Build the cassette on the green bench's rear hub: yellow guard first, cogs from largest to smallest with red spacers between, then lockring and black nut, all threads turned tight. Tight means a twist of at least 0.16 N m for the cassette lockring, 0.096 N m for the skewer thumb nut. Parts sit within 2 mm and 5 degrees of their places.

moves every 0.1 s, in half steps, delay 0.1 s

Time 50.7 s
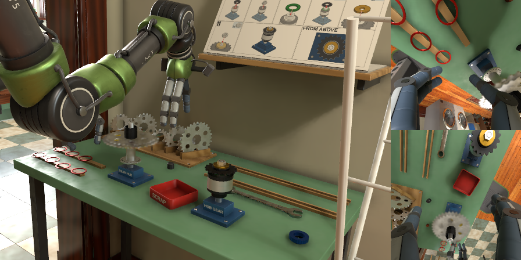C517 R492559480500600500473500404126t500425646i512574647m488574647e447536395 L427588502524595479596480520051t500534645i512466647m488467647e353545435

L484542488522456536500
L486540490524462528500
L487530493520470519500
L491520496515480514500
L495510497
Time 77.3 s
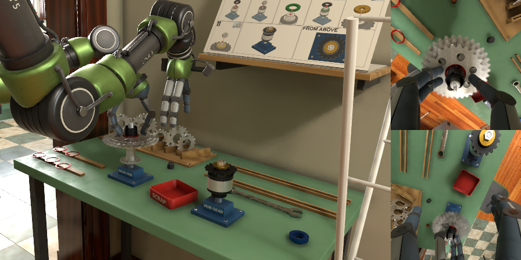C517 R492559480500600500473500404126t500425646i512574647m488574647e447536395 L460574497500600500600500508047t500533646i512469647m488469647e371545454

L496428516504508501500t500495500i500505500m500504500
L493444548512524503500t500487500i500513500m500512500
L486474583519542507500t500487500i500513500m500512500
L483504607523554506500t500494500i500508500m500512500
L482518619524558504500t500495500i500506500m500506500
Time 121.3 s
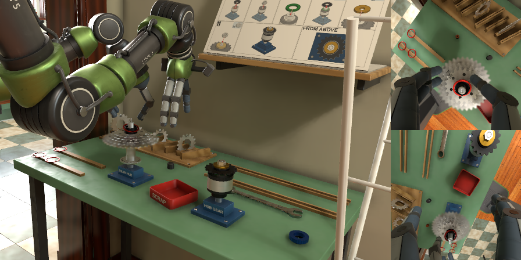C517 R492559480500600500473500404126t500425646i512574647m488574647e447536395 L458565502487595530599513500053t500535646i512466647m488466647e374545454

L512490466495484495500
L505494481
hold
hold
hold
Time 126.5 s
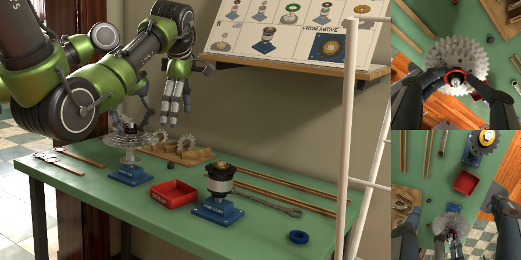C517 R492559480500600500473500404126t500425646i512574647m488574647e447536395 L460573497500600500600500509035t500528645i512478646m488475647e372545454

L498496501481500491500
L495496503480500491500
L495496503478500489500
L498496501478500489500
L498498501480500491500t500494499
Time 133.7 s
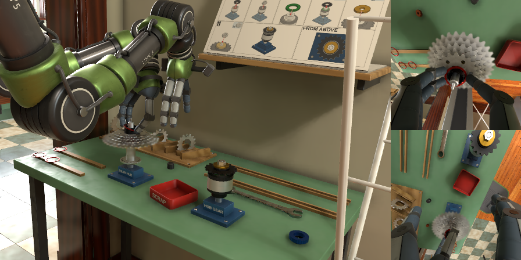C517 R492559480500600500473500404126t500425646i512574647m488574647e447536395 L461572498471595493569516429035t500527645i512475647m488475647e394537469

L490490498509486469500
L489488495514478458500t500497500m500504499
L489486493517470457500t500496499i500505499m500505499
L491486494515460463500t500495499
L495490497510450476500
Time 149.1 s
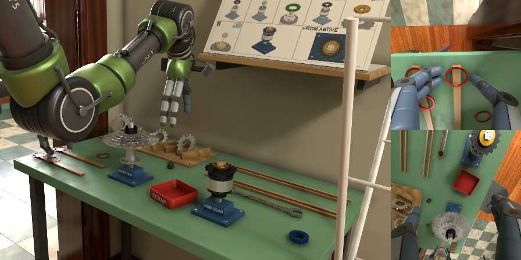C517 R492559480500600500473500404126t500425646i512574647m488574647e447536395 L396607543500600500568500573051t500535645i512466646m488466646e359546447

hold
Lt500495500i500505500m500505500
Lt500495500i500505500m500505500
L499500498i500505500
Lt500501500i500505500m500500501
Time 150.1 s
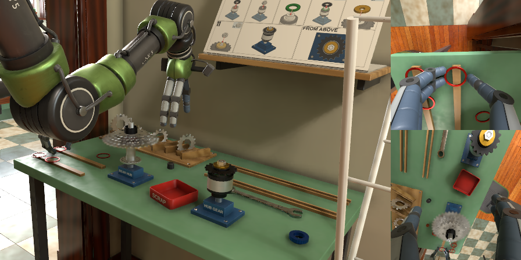C517 R492559480500600500473500404126t500425646i512574647m488574647e447536395 L396606543500600500568500573037t500528645i512474647m488474647e359546447

L499494498t500494499i500505499m500506499
L499482498
L505468495
L513454487502504500500
L533444473502512500500
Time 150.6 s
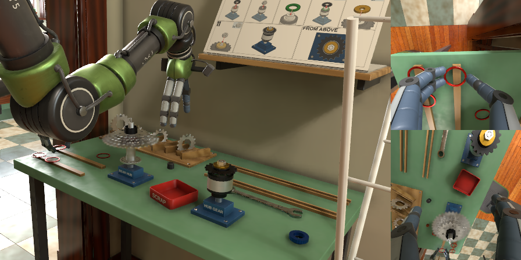C517 R492559481500600500473500404126t500425646i512574647m488574647e447536395 L396604542500600500568500573036t500527645i512474646m488474647e359546447

L555438458502520499500
L573436444500526498500
L583436436500528498500
L588434433500530498500
L588432433503532497500
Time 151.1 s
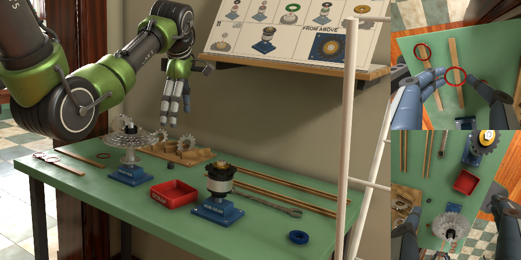C517 R492559480500600500473500404126t500425646i512574647m488574647e447536395 L406593535501600501577499564036t500527645i512474646m488474647e358546444

L588432433503532497500
L588434433501532496500
L588434433500532498500
L588432433500532498500
L588434433501530496500
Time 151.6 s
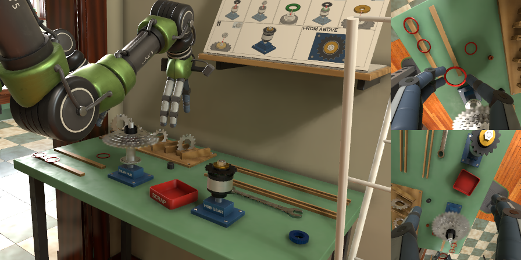C517 R492559480500600500473500404126t500425646i512574647m488574647e447536395 L428578520502600503591497542036t500527645i512474646m488474647e359546446

L590434433501530496500
L590440433500530498500
L592448432500530502500
L588464435497526503500
L578484441495524505500
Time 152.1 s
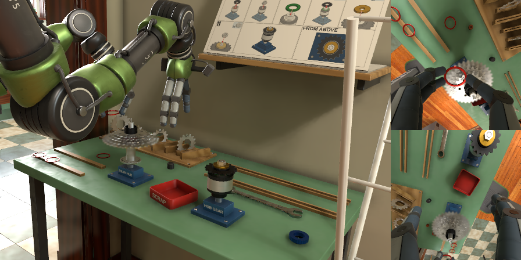C517 R492559480500600500473500404126t500425646i512574647m488574647e447536395 L447564506504600503598496521036t500527645i512474646m488474647e366546452

L558508454495518505500
L536530472
L516540485498504501500
L503536495
L499524498
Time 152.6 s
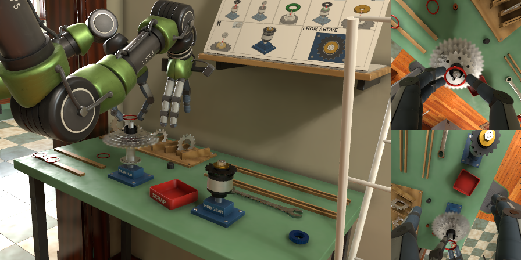C517 R492559480500600500473500404126t500425646i512574647m488574647e447536395 L460565498500600500600500509036t500527645i512474646m488474647e373545455

L499512498
hold
hold
hold
L500502498
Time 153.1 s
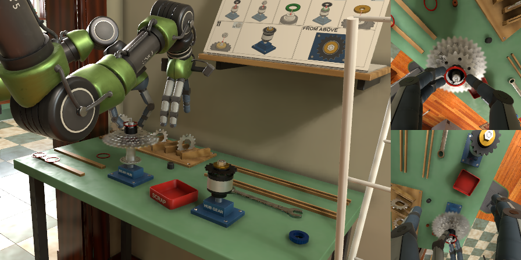C517 R492559480500600500473500404126t500425646i512574647m488574647e447536395 L460570497500600500600500509036t500527645i512474646m488474647e372545455

L502504499
hold
hold
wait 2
L499500496
L499502496
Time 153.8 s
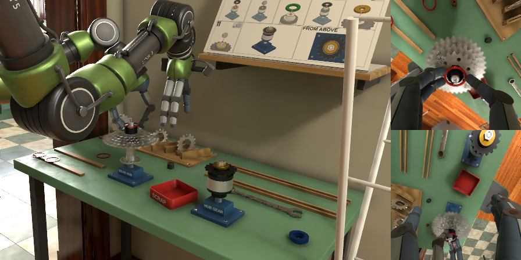C517 R492559480500600500473500404126t500425646i512574647m488574647e447536395 L460570497500600500600500509036t500527645i512474646m488474647e373545455

L499504498
L499506498
L499508498
hold
hold
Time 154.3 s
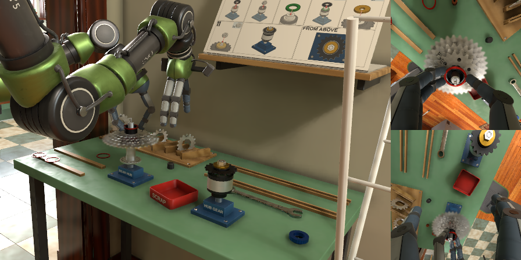C517 R492559480500600500473500404126t500425646i512574647m488574647e447536395 L460572497500600500600500509036t500527645i512474646m488474647e372545454

hold
hold
L498502500
L498506500t500495499i500503499m500504499
Lt500498500i500501500m500501500
Lt500501500i500499500m500499500
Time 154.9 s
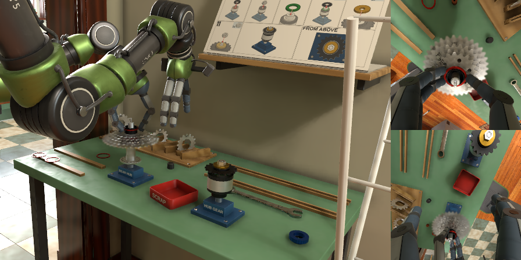C517 R492559480500600500473500404126t500425646i512574647m488574647e447536395 L460573497500600500600500509036t500527645i512474646m488474647e372545454

Lt500502500i500498500m500498500
Lt500503500i500497500m500497500
Lt500504500i500496500m500496500
Lm500495500
Lt500503500
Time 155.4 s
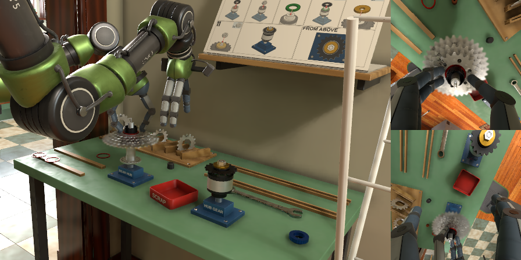C517 R492559480500600500473500404126t500425646i512574647m488574647e447536395 L460573497500600500600500509044t500531645i512470647m488470647e372545454

Lm500498500
Li500499500
L500496498
L500486498
L498470500502502500500
L492452515506508501500
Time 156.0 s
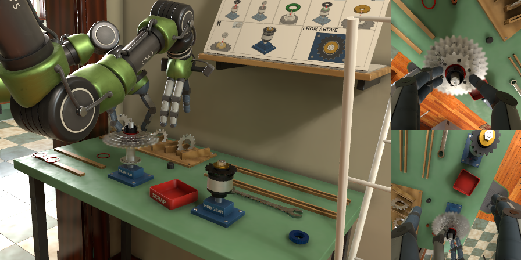C517 R492559480500600500473500404126t500425646i512574647m488574647e447536395 L460572497500600500600500509048t500533645i512468646m488468647e372545454

L483444535510518502500t500496500i500504500m500505500
L470466567518532502500t500488500i500512500m500513500
L459498595525544500500i500512500
L451522612529550499500t500488500i500512500m500512500
L447532617532552497500t500497499i500502499m500503499
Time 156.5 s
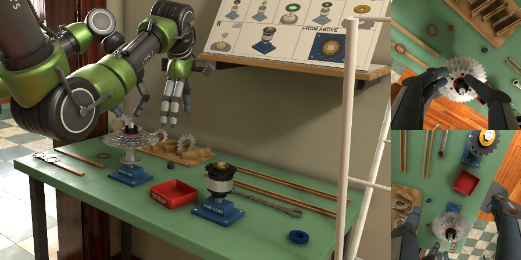C517 R492559480500600500473500404126t500425646i512574647m488574647e447536395 L455566510501599511599501488027t500523645i512478647m488479647e374544457

L447534619532552495500t500498500i500503500m500504500
L449534617533550491500t500498500i500502500m500502500
L449534619533546489500t500495499i500505499m500505499
L449534619532544487500t500499500i500501500m500501500
L447534619532542485500t500497499i500502499m500503499
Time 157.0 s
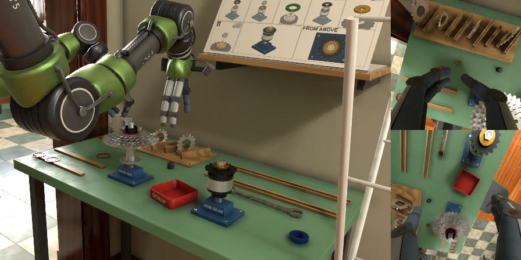C517 R492559480500600500473500404126t500425646i512574647m488574647e447536395 L444573536513594532589503454016t500517645i512484646m488485646e370545460

L447534619533542483500t500502501i500499501m500499501
L445534618533538481500t500498500i500501500m500502500
L447534619532536479500t500496499i500503500m500504499
L448532615530532478500t500500501i500501500m500499500
L451530610528530478500i500499500
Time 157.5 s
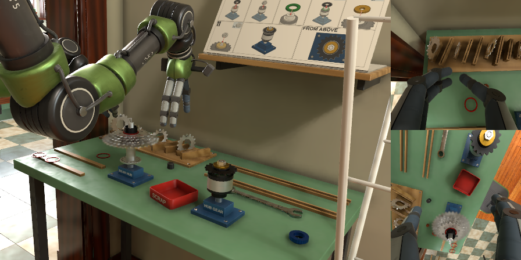C517 R492559481500600500473500404126t500425646i512574647m488574647e447536395 L433581563537582545572505431011t500514644i512485646m488487646e368543468

L457526595526524479500t500503501
L465522578521520482500
L474514556515514487500
L483508535510508492500
L490502516505504495500
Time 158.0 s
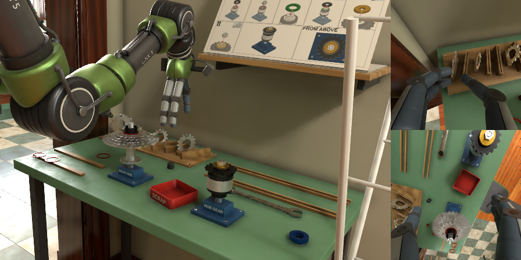C517 R492559481500600500473500404126t500425646i512574647m488574647e447536395 L426586581554569549561508421016t500517646i512484646m488484647e367539483

hold
hold
hold
L506506501
L513516507
L520522513
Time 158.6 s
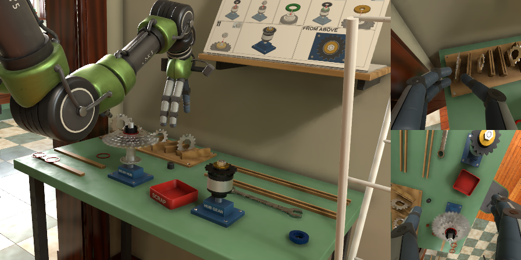C517 R492559480500600500473500404126t500425646i512574647m488574647e447536395 L425587583556566549560508420016t500517646i512484646m488484647e367538485

L523524516
L520520513
L516516510t500495500i500503500m500504500
L509508504i500504500m500505500
Lt500495500m500505500
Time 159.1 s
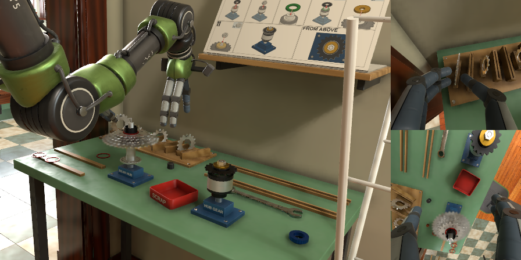C517 R492559481500600500473500404126t500425646i512574647m488574647e447536395 L429592587556566549560508420015t500516646i512484646m488485647e369535490

Lt500495500i500504500m500505500
Lt500495500i500504500m500505500
Lt500495500i500504500m500505500
L499496498t500495500i500504500m500505500
L499484498t500499500i500504501m500501500
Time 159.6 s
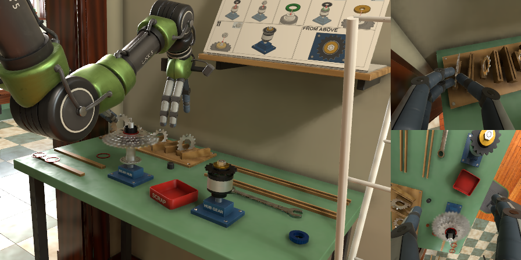C517 R492559481500600500473500404126t500425646i512574647m488574647e447536395 L429593587556566549560508420001t500509646i512490646m488492647e369535491

L501470496i500505500
L503448488497498497500t500491495i500505497m500508496
L507436473493496494500t500482490i500510494m500514493
L513436439485494486500t500476487i500514492m500519491
L522444409477490478500t500478488i500515492
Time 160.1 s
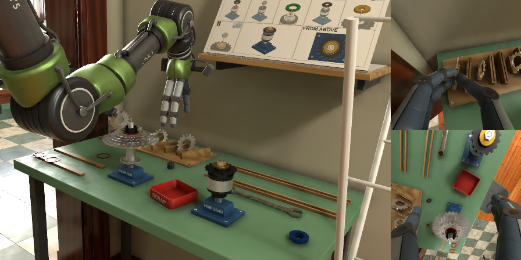C517 R492559481500600500473500404126t500425646i512574647m488574647e447536395 L430586586557567549561506421000t500507645i512492646m488493647e369536488

L528450385468490472500i500516492
L531452378462490468500t500480489
L530454374458494469500
L530456374454498470500
L530456376451502472500
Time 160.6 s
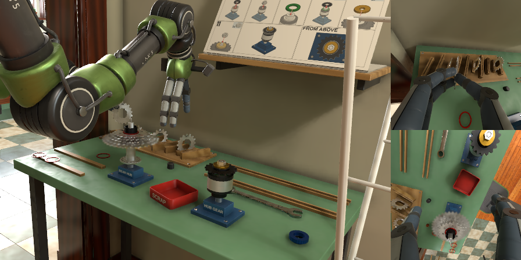C517 R492559480500600500473500404126t500425646i512574647m488574647e447536395 L436575563566565538565476428000t500506645i512492646m488493647e366543471

L532458376449504473500
L532458376446508475500
L530456376444512476500
L530456376442516478500
L531460378441520482500
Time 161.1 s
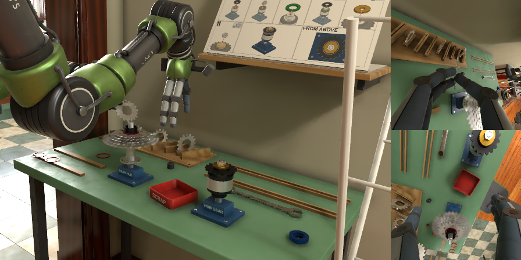C517 R492559481500600500473500404126t500425646i512574647m488574647e447536395 L443566536579561511555439443000t500506645i512492646m488493647e363546458

L531466380438524485500
L530474384439528487500
L528490393440528492500
L524508407446526493500
L515532436462518497500
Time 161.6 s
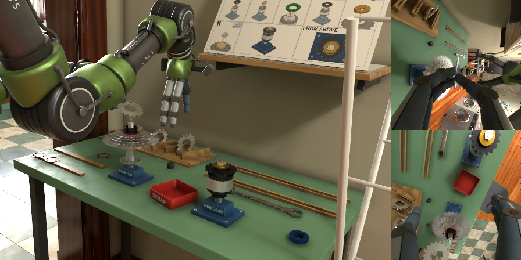C517 R492559480500600500473500404126t500425646i512574647m488574647e447536395 L450559512583549476540415466000t500506645i512492646m488493647e362546452

L509548463480510499500
L502548484492504500500
L499536494498502500500
L499520498
hold
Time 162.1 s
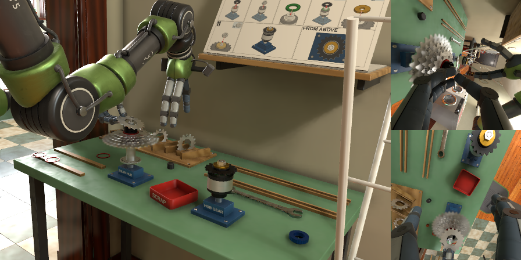C517 R492559480500600500473500404126t500425646i512574647m488574647e447536395 L453567501581540457536408482000t500506645i512492646m488493647e362546452

hold
hold
hold
L500500500501506496500
L503500505501510494500
L504500509500520490500
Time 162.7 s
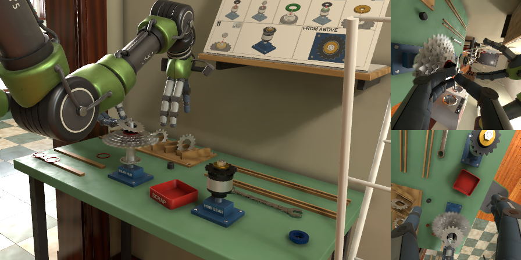C517 R492559480500600500473500404126t500425646i512574647m488574647e447536395 L453569501581540456535408481000t500506645i512492646m488493647e363546453

L505500512501524486500
L505502512501526486500t500481490i500517491m500519491
L504502507503522488500
L503504505502514492500
L500506500
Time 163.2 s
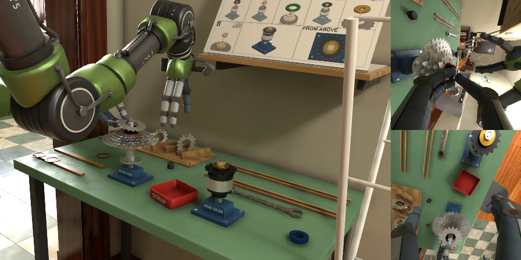C517 R492559481500600500473500404126t500425646i512574647m488574647e447536395 L454569504576533444523406476000t500506645i512493646m488493647e369544465

L498504500502502500500
L496502499
L496500501503500505500
L496500499504500507500
L498500500509500513500
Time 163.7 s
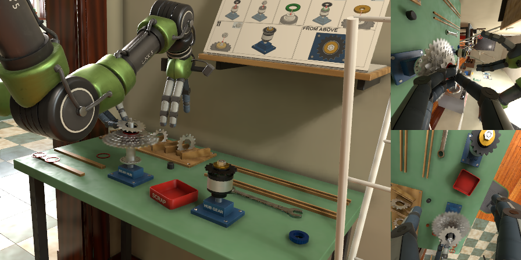C517 R492559480500600500473500404126t500425646i512574647m488574647e447536395 L453570504574533442522406474000t500506645i512493646m488494647e370543467

L498502500512500517500
L500504498516500520500
L500504498517498523500
L500504498516498520500
L499502498512500517500
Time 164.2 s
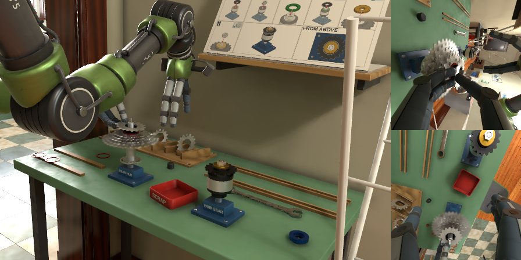C517 R492559480500600500473500404126t500425646i512574647m488574647e447536395 L453571504569547446533412466000t500506645i512492646m488494647e369544465

L499502498508500510500
hold
hold
hold
L499498498499500498500
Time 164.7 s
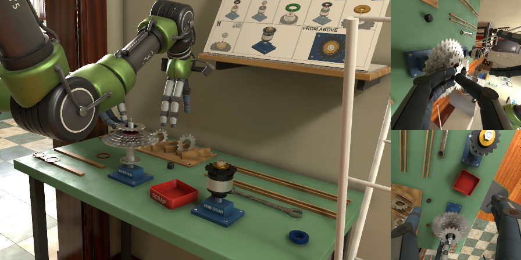C517 R492559480500600500473500404126t500425646i512574647m488574647e447536395 L453572504566555449540417461000t500506645i512492646m488493647e369544464

L499496498494500492500
L498492500489500485500t500482491i500519490m500519490
L498488500485500478500
L500484498483500475500
L500484498485500478500
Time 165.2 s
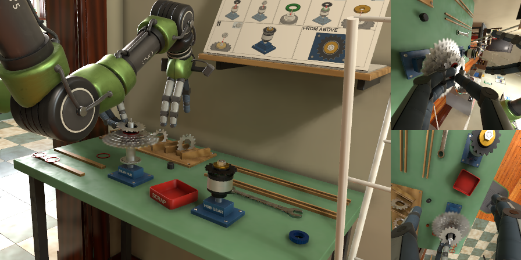C517 R492559480500600500473500404126t500425646i512574647m488574647e447536395 L453571504570547446533412466000t500506645i512492646m488493647e369544465

L499486498488500483500
L499490498491500486500
L499494498
hold
hold
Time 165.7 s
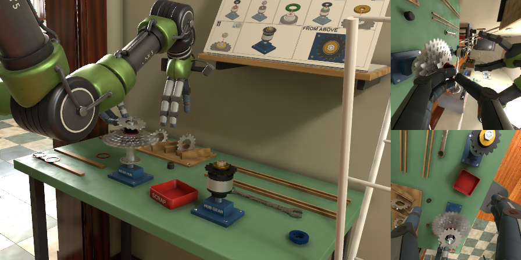C517 R492559481500600500473500404126t500425646i512574647m488574647e447536395 L454568504575533442521406474000t500506645i512493646m488494647e370544466

hold
L499502496500500502500
L498508493501500502500
L498510493
L499510496
L498506500501500502500
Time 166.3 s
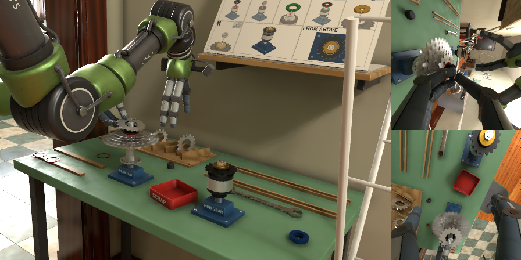C517 R492559481500600500473500404126t500425646i512574647m488574647e447536395 L453569504575533442522406474000t500506645i512493646m488494647e369544466

L498502501
L496500501503500505500
L496500499504500507500
L496500499508500510500
L498502500511500515500
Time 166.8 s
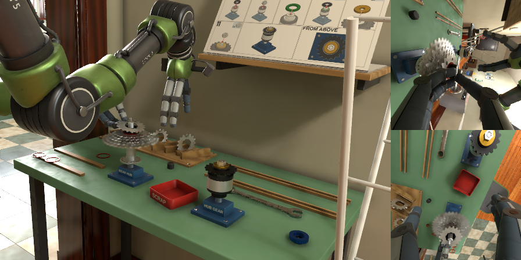C517 R492559480500600500473500404126t500425646i512574647m488574647e447536395 L453570504574536443524407473000t500506645i512493646m488494647e369544466

L498504500514500520500
L499504498515500522500
L499504498516500520500
L499504498513500515500
L499504498508500510500
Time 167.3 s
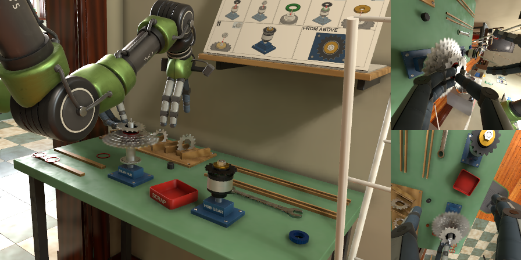C517 R492559480500600500473500404126t500425646i512574647m488574647e447536395 L453571504567552447537415463000t500506645i512492646m488494647e369544464

L499502498
hold
hold
L499502498503500503500
L501500496t500486493i500515492m500515492
L501498494503500503500t500495498i500505498m500505498
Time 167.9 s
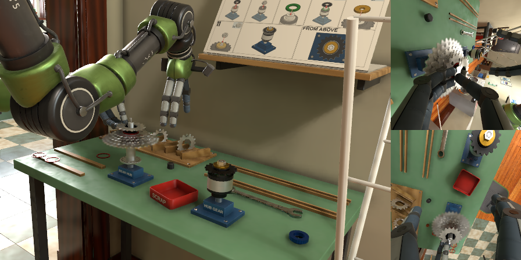C517 R492559480500600500473500404126t500425646i512574647m488574647e447536395 L453572504566555449540417462000t500506645i512492646m488493647e369544464

L502496492503502505500t500501500i500499500m500499500
L500494498508510518500t500502500i500498500m500498500
L498494501515518532500t500504500i500498499m500498499
L495498505524518539500t500505500i500497499m500497499
L495500505530510538500t500507500i500495500m500494499
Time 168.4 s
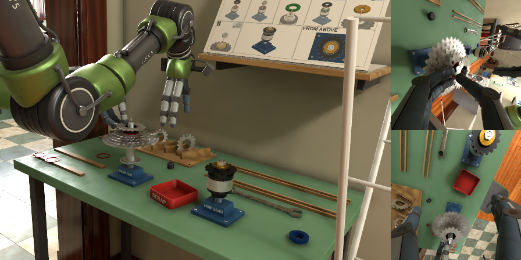C517 R492559481500600500473500404126t500425646i512574647m488574647e447536395 L453571504558563448545422456002t500509645i512489647m488490648e370544465

L493504504533504535500i500497500m500495499
L493504502533500533500i500499500m500498499
L493496502530500528500t500502501
L493488502525498524500t500506500i500495500m500495500
L486488505516494518500t500513500i500487500m500486500
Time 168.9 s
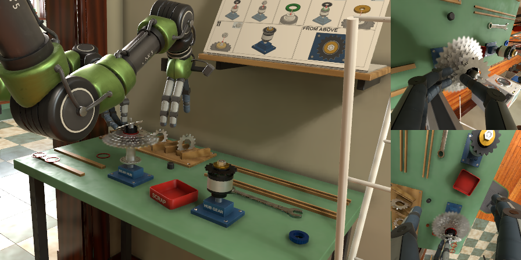C517 R492559480500600500473500404126t500425646i512574647m488574647e447536395 L451573506536586463560449439013t500516645i512485646m488486646e372543466

L474500506509486513500t500517500i500482500m500482500
L450516513507470512500
L425528519506456516500m500492500
L406536525506444520500
L397540527505438522500
